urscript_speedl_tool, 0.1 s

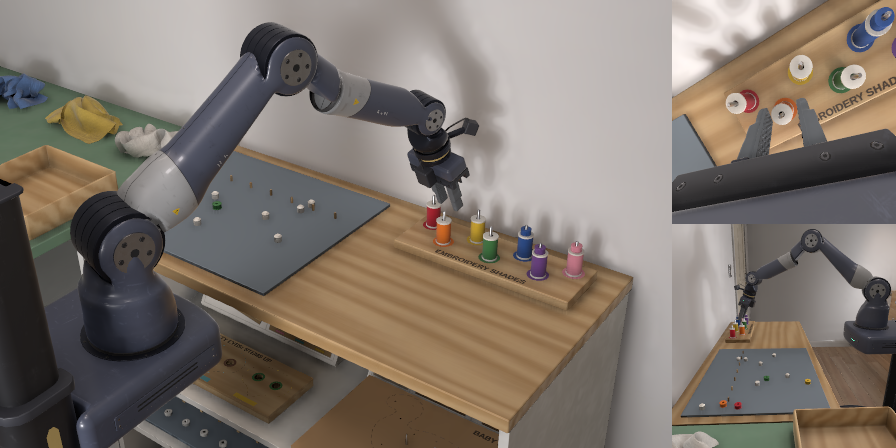R 198 891 1599, 28 93 23, 64 0 -77, 31. Base. Camera 1009, -1 51 86, 100 3 0

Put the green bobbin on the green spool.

speedl(in_tool([-0.099, -0.217, -0.027, 0.16, -0.09, -0.35]), a=5)
rq_move(183)
set_base([0.000, 0.000, 0.00])
